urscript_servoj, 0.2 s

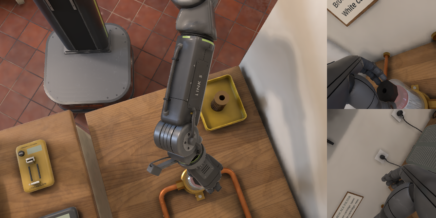R joints 86 39 -63 131 -143 70 -12, 495 12 444, 39 92 -3, 86 -38 -35, 81, tips 13 -10 103, 18 89 104, 3 90 105, -11 90 102, -24 88 86. L joints 107 53 -124 73 69 -60 76, 631 457 166, 0 0 -100, -70 -72 0, 39, tips 13 -13 105, 20 -65 105, 6 -65 105, -9 -34 55, -18 -32 50. Torso joints 712. Base. Camera 656 368 960, -25 1 -97, 4 100 0
servoj([1.4962, 0.6860, -1.1022, 2.2928, -2.4907, 1.2206, -0.2056]) # right
rq_move(0) # right
set_thumb([0.013, -0.010, 0.103]) # right
set_index([0.018, 0.089, 0.104]) # right
set_middle([0.003, 0.090, 0.105]) # right
set_ring([-0.011, 0.090, 0.102]) # right
set_little([-0.024, 0.088, 0.086]) # right
servoj([1.8729, 0.9200, -2.1714, 1.2749, 1.1981, -1.0420, 1.3312]) # left
rq_move(132) # left
set_thumb([0.013, -0.013, 0.105]) # left
set_index([0.020, -0.065, 0.105]) # left
set_middle([0.006, -0.065, 0.105]) # left
set_ring([-0.009, -0.034, 0.055]) # left
set_little([-0.018, -0.032, 0.050]) # left
set_torso([0.712])
set_base([0.000, 0.000, 0.0000])

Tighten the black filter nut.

servoj([1.8670, 0.9185, -2.1713, 1.2728, 1.1962, -1.0376, 1.3341]) # left
rq_move(164) # left
set_thumb([0.013, -0.018, 0.105]) # left
set_index([0.020, -0.058, 0.105]) # left
set_middle([0.006, -0.059, 0.105]) # left
set_ring([-0.009, -0.034, 0.056]) # left
set_little([-0.018, -0.033, 0.050]) # left
set_base([0.000, 0.000, 0.0002])
